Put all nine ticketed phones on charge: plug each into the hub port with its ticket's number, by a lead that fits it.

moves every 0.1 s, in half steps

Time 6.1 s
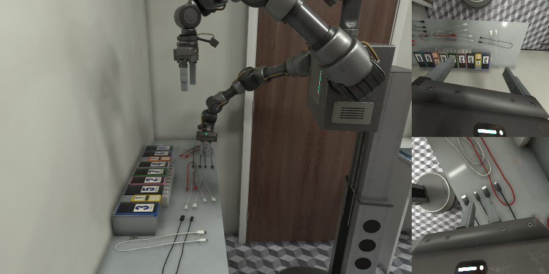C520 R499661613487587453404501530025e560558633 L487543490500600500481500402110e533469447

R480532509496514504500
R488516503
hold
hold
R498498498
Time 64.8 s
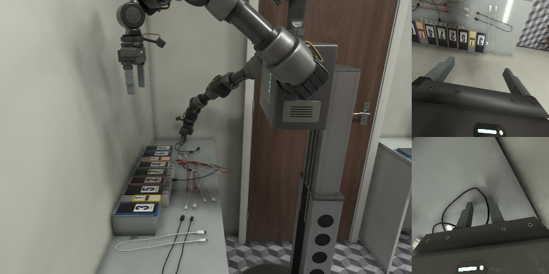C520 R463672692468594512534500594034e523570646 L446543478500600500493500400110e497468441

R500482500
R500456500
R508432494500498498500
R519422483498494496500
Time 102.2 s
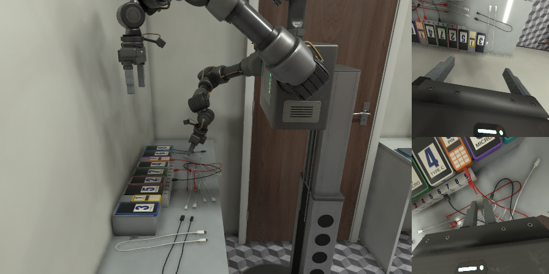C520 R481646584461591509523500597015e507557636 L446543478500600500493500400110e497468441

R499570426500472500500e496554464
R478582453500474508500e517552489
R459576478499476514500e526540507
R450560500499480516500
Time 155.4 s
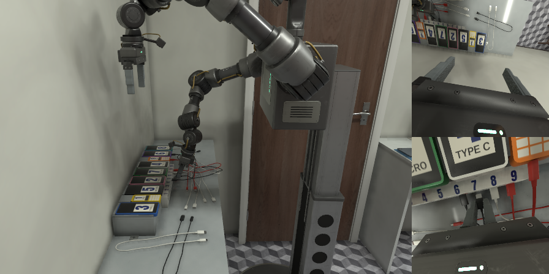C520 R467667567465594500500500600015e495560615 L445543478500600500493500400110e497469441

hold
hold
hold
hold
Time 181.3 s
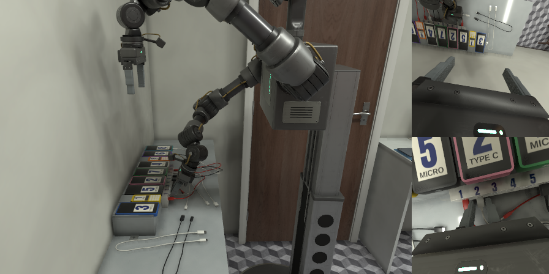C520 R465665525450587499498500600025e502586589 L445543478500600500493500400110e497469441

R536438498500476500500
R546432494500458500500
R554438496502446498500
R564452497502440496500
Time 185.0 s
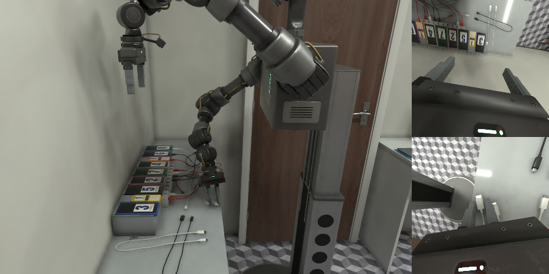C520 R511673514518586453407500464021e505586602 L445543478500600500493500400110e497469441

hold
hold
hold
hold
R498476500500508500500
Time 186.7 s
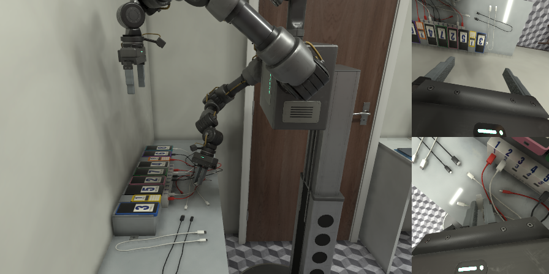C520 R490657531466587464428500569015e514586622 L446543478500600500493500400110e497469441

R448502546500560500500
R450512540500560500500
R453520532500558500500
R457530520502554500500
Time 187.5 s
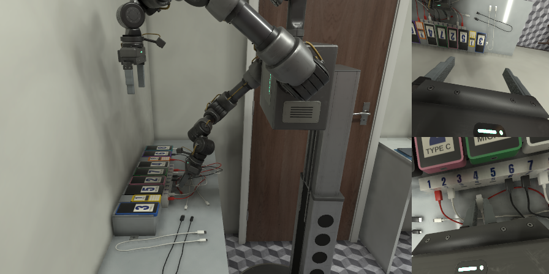C520 R471666542450587498496500600015e516595610 L445543478500600500493500400110e497469441

R474508501500508500500
R482500501
hold
hold
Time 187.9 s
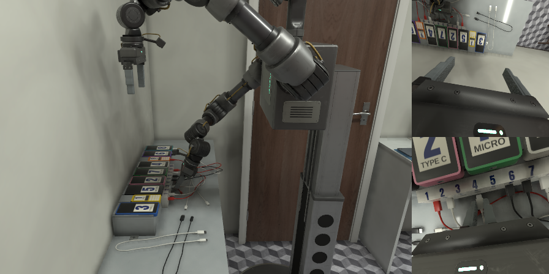C520 R467667542450587500500500600015e515595608 L445543478500600500493500400110e497469441

hold
R498500498
R494500498
R492500500
R490500500
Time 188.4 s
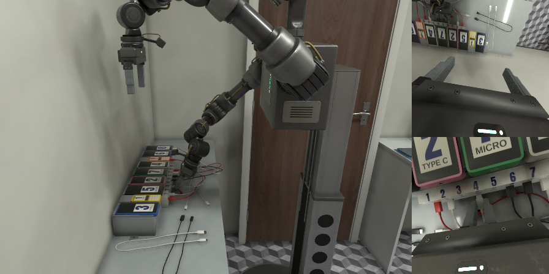C520 R466667542450587500500500600015e515595608 L445543478500600500493500400110e497469441

R488500499
R484498499
R480500499
R476500499
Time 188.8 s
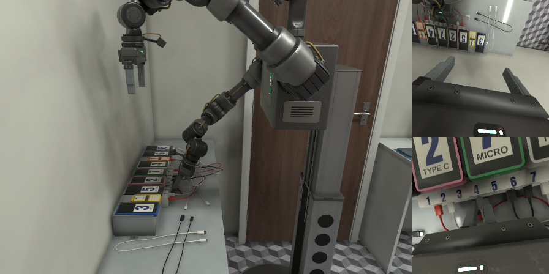C520 R464667542451587500499500600015e514594607 L446543478500600500493500400110e497469441

R472500499
R472500499
R472500501
R476500501
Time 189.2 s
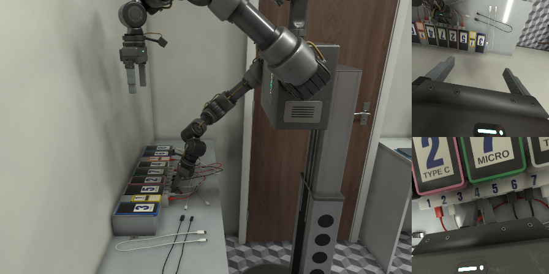C520 R463667542452588500499500600015e513594606 L447542478500600500493500400110e497469441

R488500499
R502500500
R506500500
hold
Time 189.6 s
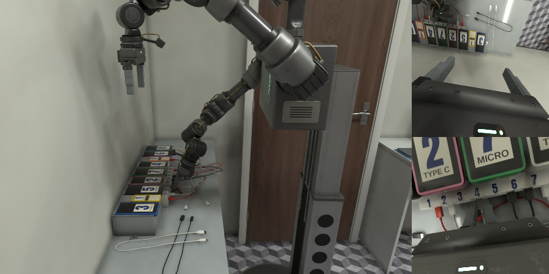C520 R463667542450587500500500600015e514594607 L445543478500600500493500400110e497469441

hold
hold
R502498500
hold
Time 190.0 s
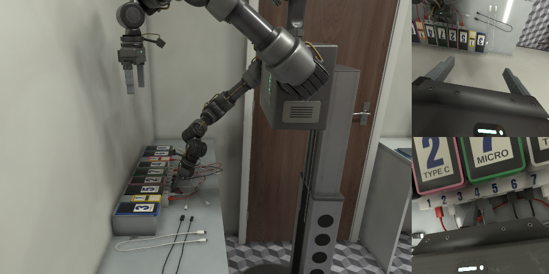C520 R463667542450587500500500600015e514594607 L445543478500600500493500400110e497469441

hold
hold
R502498500
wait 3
R502498500500500500510
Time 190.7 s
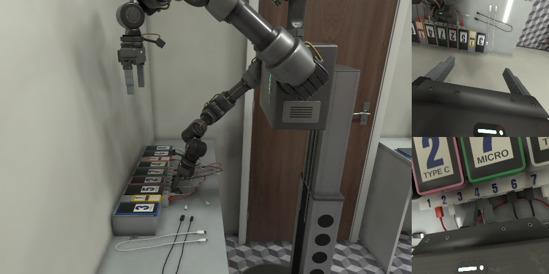C520 R463667542450587500500500600015e514594607 L445543478500600500493500400110e497469441

R502498500500500500507
hold
R508486500500496500500
R520464499500490500500
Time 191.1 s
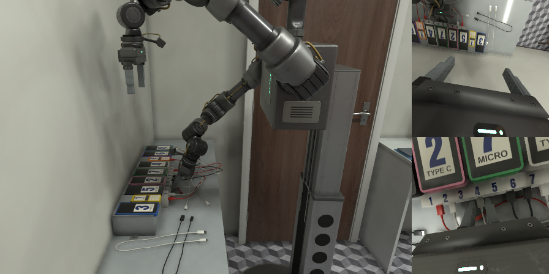C520 R464665542450587499497500600022e514594607 L445543478500600500493500400110e497469441

R528452497500476500500
R530452495500458500500
R530454493500446500500
R530458493500440500500
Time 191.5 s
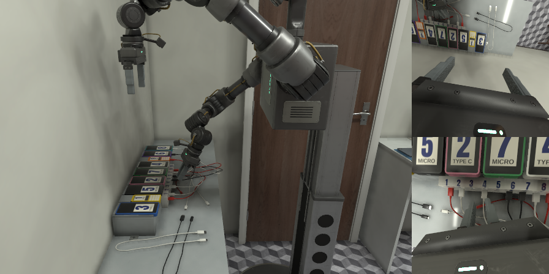C520 R471655540453587484467500594022e513589616 L446543478500600500493500400110e497469441

R533464489500440500500
R533472485500440500500
R537482480500440500500
R539494476500442500500
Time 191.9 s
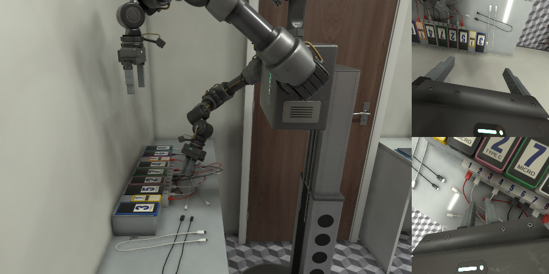C520 R478650537464587465430499571022e513582624 L445543478500600500493500400110e497469441

R541504470500442500500
R544510468500440498500
R544514468498440498500
R541514470498442500500
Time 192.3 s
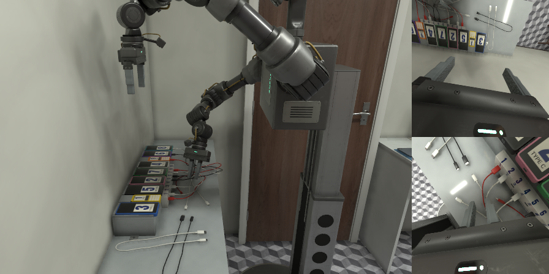C520 R487652531482587453406500535022e512581624 L445543478500600500493500400110e497469441

R539520472500442500500
R537526476500442500500
R535532480500442500500
R529534485500446500500
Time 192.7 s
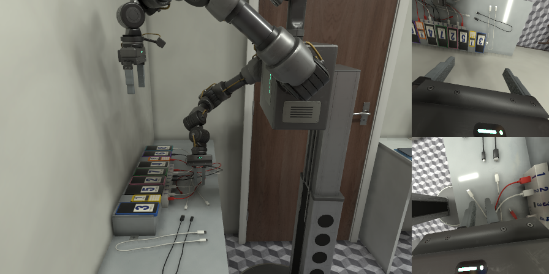C520 R495658526503587450400499494022e508581619 L446543478500600500493500400110e497469441

R525532487500450500500
R521526489500458500500
R516520493500468500500
R512516495502476500500
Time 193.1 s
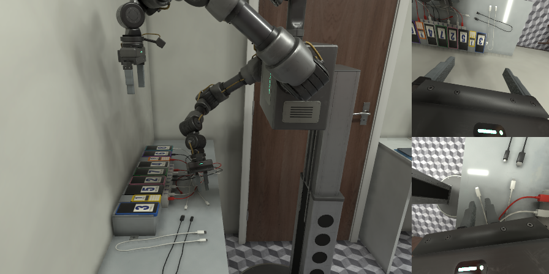C520 R499663524517587453406499466022e505581612 L445543478500600500493500400110e497469441

R508510496500486500500
R504504498500494500500
hold
hold
R500502498
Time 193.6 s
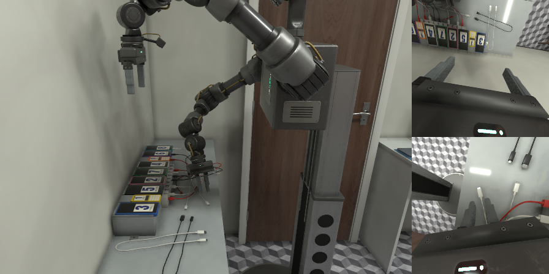C520 R500664523519587454408500461022e504581610 L445543478500600500493500400110e497469441

R505516484500498500500
R511530470500496500500
R513534469500494500500
R511532472
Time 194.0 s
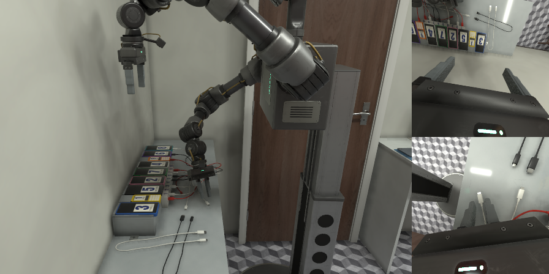C520 R502669518520587454409500459022e504584604 L445543478500600500493500400110e497469441

R507526486500498500500
R504522496
R502512500
hold
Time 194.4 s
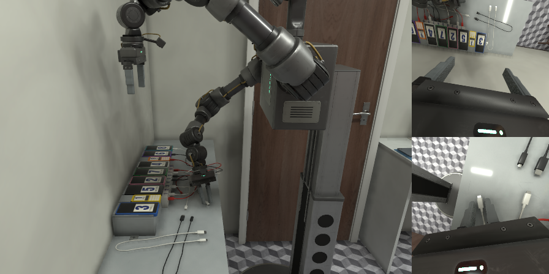C520 R502673517521586454409500458022e505586601 L446543478500600500493500400110e497469441

hold
hold
R500502500500500500478
hold
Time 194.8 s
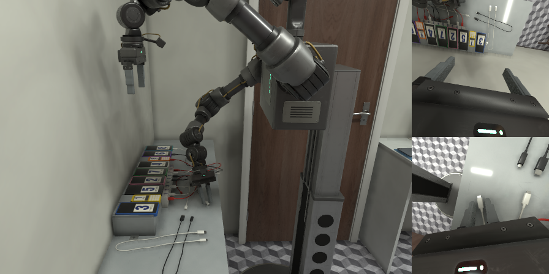C520 R502673516521586454409500458022e505586601 L446543478500600500493500400110e497469441

hold
R498502498
hold
hold
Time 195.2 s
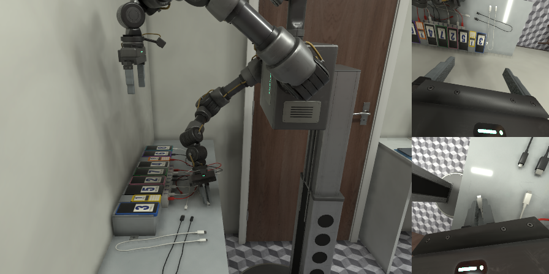C520 R503673517521586454409500458011e505586601 L446543478500600500493500400110e497469441

hold
hold
R498474498500508500500
R496446498500516500500
R494424498500532500500
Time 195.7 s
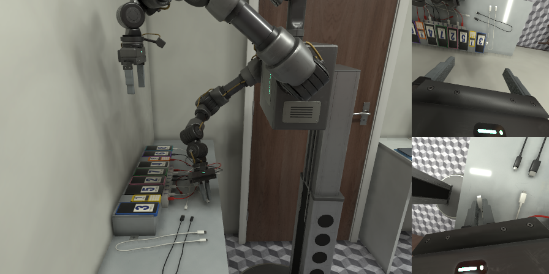C520 R502668516518587453407500463011e504585604 L445543478500600500493500400110e497469441

R494414500500548500500
R494410502500556500500
R490416508500558500500
R483434523502558500500
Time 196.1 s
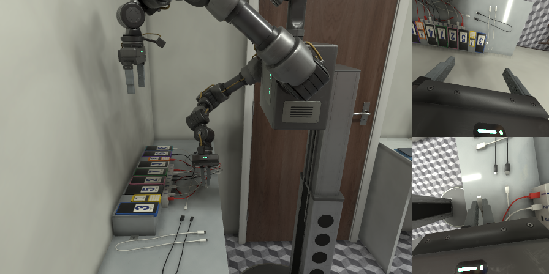C520 R501650517500587450400500500011e505581613 L446543478500600500493500400110e497469441

R476454541502558498500
R471476563504558498500
R466490579504558498500
R464498586504558498500
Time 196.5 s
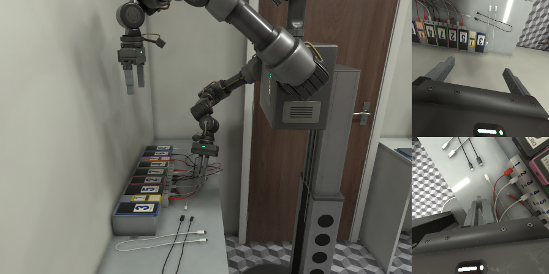C520 R495644529480588457409500542011e508578622 L445543478500600500493500400110e497469441

R464502588504558496500
R466502591506558496500
R466502589506558496500
R462504586504558498500
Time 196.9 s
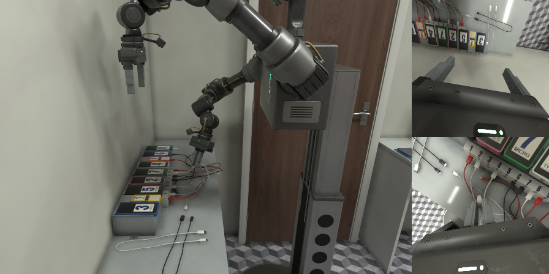C520 R487644548467590471435500576011e513575631 L446543478500600500493500400110e497469441

R460510584502558500500
R456520578498558504500
R453528570498556508500
R449532556498552510500
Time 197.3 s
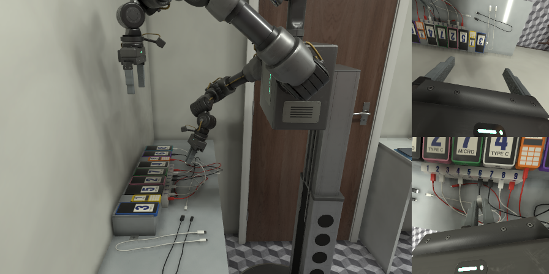C520 R478648565456589487472500596011e518576637 L446543478500600500493500400110e497469441

R448532538500546510500e506518492
R445524520500534506500e489512477
R446516506500524502500
R454508498
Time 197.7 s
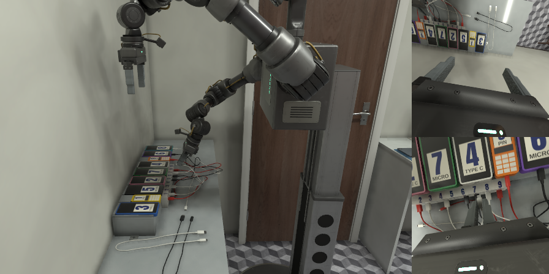C520 R467653571450587499498500600011e517579633 L446543478500600500493500400110e497469441

R468502499
R484498501500500502500
hold
hold
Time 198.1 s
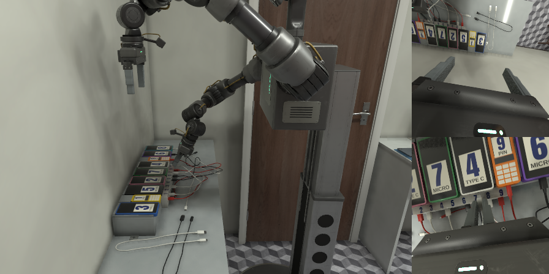C520 R462653570450586500500500600011e515578632 L445543478500600500493500400110e497469441

hold
R498500498
R494502498
R492500498
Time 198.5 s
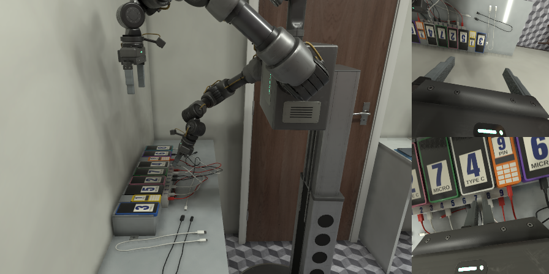C520 R462653570450586500500500600011e515578632 L445543478500600500493500400110e497469441

R492500500
R490500500
R488500499
R484500499
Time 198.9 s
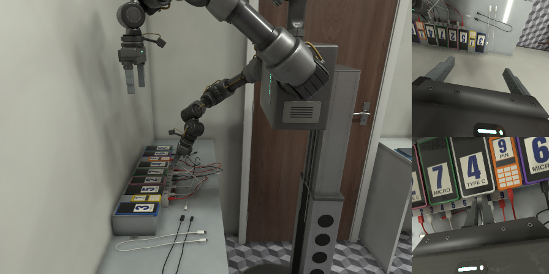C520 R460653570450587500499500600011e514578631 L446543478500600500493500400110e497469441

R480500499
R476500499
R474500499
hold
